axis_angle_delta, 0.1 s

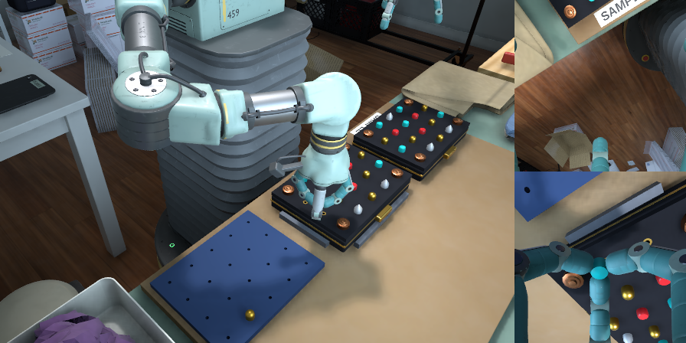R 488 -189 95, 0 0 -100, -51 86 0, 13, tips 0 -15 132, 12 7 132, -12 7 132. L 343 296 304, 0 0 -100, 0 -100 0, 142, tips 0 82 147, 71 -41 147, -71 -41 147. Base. Camera 796 -679 661, -53 55 -64, 72 70 1

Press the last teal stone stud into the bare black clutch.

right position: 0.1 1.8 -0.3; rotation: 0.75 -0.65 0.11 0.1; gripper: 0.0; thumb: 0.0 0.2 -0.1; index: -0.2 -0.1 -0.1; middle: 0.2 -0.2 -0.2
left position: 0.0 0.0 0.0
base: 0.0 0.0 0.0
